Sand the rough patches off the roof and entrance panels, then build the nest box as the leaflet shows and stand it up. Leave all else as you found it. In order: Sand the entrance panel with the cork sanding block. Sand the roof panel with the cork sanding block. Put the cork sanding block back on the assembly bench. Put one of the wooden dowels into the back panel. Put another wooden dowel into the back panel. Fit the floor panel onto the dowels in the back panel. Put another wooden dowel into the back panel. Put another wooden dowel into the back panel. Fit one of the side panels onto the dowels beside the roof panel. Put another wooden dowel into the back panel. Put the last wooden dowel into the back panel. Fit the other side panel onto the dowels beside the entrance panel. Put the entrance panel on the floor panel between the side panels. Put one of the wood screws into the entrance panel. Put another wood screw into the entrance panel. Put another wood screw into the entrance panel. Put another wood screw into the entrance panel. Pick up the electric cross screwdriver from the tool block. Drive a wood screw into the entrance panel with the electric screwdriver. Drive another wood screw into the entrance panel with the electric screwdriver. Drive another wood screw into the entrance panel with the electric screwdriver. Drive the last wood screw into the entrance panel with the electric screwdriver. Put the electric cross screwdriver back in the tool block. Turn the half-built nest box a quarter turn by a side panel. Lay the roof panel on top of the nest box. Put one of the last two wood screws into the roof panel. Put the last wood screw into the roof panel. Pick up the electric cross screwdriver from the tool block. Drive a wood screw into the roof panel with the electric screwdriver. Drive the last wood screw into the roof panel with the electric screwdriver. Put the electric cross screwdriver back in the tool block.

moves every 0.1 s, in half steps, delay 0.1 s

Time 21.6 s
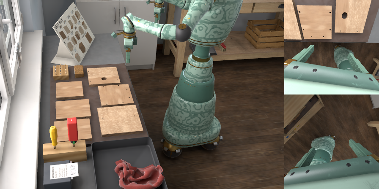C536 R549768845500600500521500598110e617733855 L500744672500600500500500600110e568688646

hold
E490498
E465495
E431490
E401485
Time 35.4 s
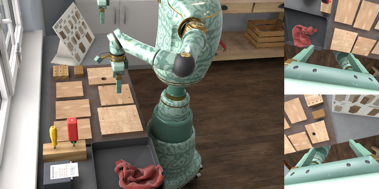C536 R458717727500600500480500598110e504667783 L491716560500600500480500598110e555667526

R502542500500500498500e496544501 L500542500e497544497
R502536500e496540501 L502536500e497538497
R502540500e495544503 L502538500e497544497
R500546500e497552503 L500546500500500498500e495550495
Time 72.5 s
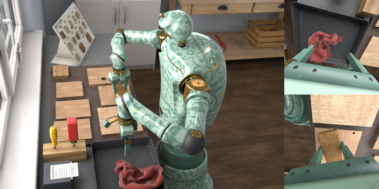C536 R494778631505600502418506443054e485730699 L503754508500600500480500598110e565708471

R528502416498446502500e473524404
R528504416498446502500e482526404
R528504418497448503500e488522405
R528502416497448503500e494520405
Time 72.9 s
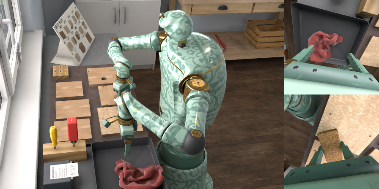C536 R499779613503600503447504415054e480734678 L503754508500600500480500598110e565708471

R526502416498446502500
R526502416496446501500
R528504416496448501500
R528504416496446501500e522528415
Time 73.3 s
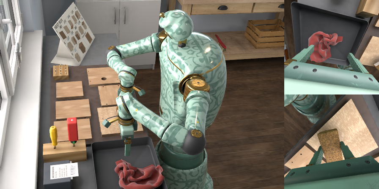C536 R504780595501600502483502402054e481738659 L503754508500600500480500598110e565708471

R526508418496448501500e530532418
R524512427496454501500e531532431
R515508456498472502500e521520459
R505502485
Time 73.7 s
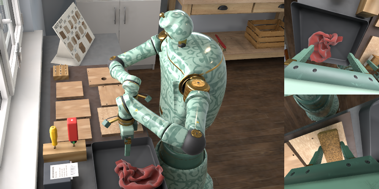C536 R510782579500600501518501402054e486743644 L504754508500600500480500598110e565709471

hold
hold
R500500502500500500500
hold
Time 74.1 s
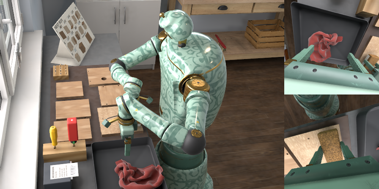C536 R510782578500600500520500402054e486743644 L503754508500600500480500598110e565708471

R502508498504498501500
R506522493512496503500
R506532493512496503500
R503534497506498501500
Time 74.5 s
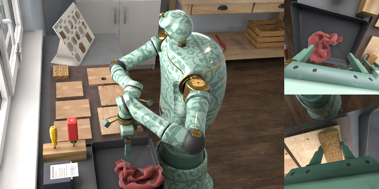C536 R510786577499600506522506403054e488744641 L504754508500600500480500598110e565708471

R502526500
hold
hold
hold
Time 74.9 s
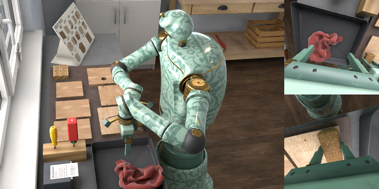C536 R510787577499600505522505403054e489745642 L504754509500600500480500598110e565708471

hold
R490516549
R478514593e478508585
R470512622e477508610
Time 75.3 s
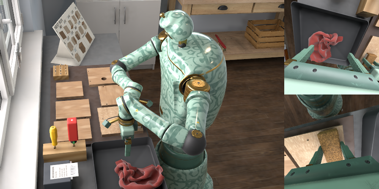C536 R509787585499600504522504403054e486746651 L504754508500600500480500598110e565708471

R472512623e484502611
R470512620e493500617
R471512618e505500618
R470512622e517500622
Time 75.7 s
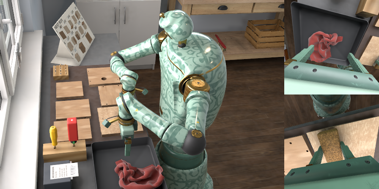C536 R503787609499600504522504403054e485746676 L504754508500600500480500598110e565709471

R473510615e524496616
R483498580
R493488533
R503486484496500499500
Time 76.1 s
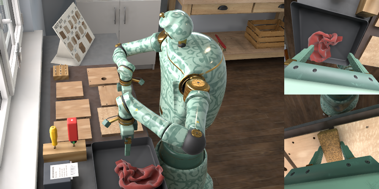C536 R500787625499600506522506403054e489745692 L504754509500600500480500598110e565709471

R512492452486500497500
R515498438482500496500
R515502440482500496500e513540466
R510512461486500497500e520540484
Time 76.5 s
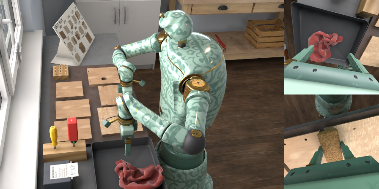C536 R502786614502600496522496403054e488749685 L503754508500600500480500598110e565708471

R504522489e522532503
R500518502498500502500e515518507
Re511516506
hold
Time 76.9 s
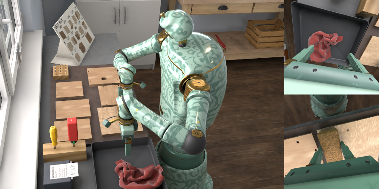C536 R502787612502600494522494403054e490751684 L504754508500600500480500598110e565708471

hold
R511514459
R523514413
R529514382e502522384
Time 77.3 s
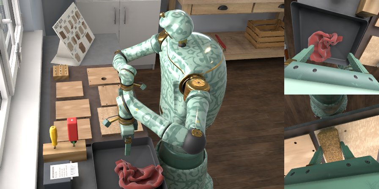C536 R504787604501600495522495403054e487750675 L504754509500600500480500598110e564708471

R532512380e516524385
R533512384e526522389
R531512386e533520395
R531512382e541516396
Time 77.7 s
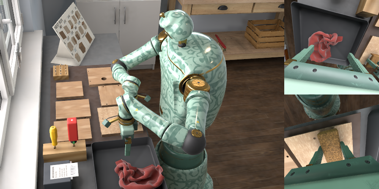C536 R510787580501600495522495403054e489751649 L504754509500600500480500598110e564709471

R529510392e547512406
R520500427
R510488472497500497500
R496486518504500499500
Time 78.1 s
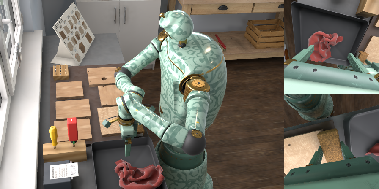C536 R513787564501600494522494403054e494750636 L504754508500600500480500598110e565708471

R490490549514500503500
R484498564518500504500
R485502562518500504500
R492512539514500503500
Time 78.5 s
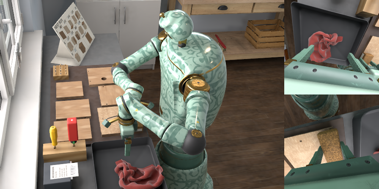C536 R511786575499600504522504403054e488744641 L504754508500600500480500598110e565708471

R495522522e502514511
R488516545e495520544
R477514589e480512586
R471512616e477504608
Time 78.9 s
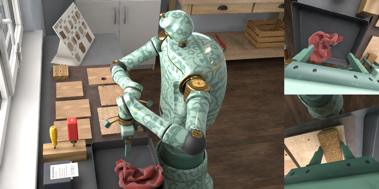C536 R509787582499600505522505403054e488746645 L504754508500600500480500598110e565708471

R472512621e484502613
R472512621e493502617
R470512620e503500621
R470512620506500501500e515498622
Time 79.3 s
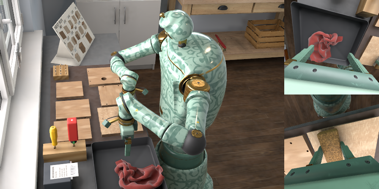C536 R504787606499600504522504403054e485747669 L504754508500600500480500598110e565708471

R473510615e524496616
R483498578
R493486533
R503484484496500499500
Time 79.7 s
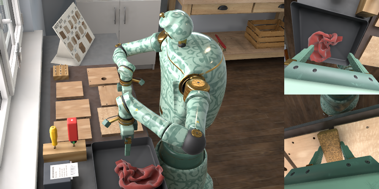C536 R500786625499600506522507403054e488744692 L504754509500600500480500598110e565709471

R512492452486500497500
R515500438482500496500
R515502440482500496500e513540466
R510512463486500497500e520540484
